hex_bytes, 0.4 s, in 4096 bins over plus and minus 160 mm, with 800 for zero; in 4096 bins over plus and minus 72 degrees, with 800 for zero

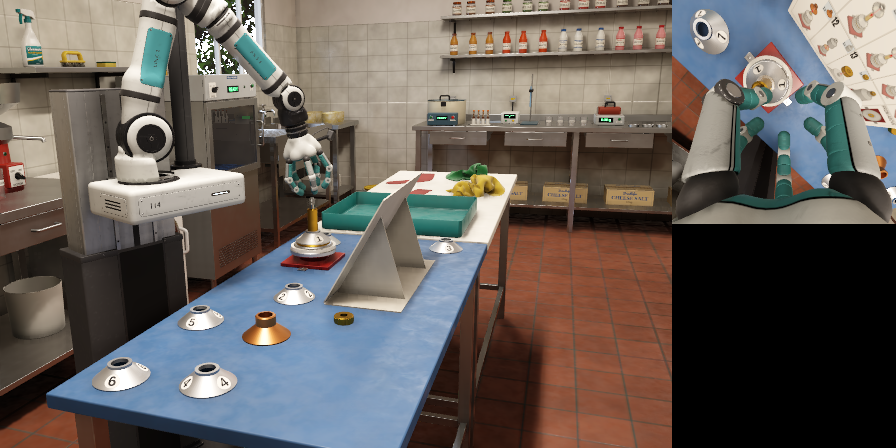R -75 307 1707, 21 97 13, -38 20 -90, 54, tips 0 -36 146, 33 -11 147, 21 28 146, -20 28 147, -34 -11 146. Base. Camera 543, 0 24 97, 100 2 0

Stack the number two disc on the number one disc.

90CCAB94580986B92AA79800800800800800800800800800800800800800800800800800800
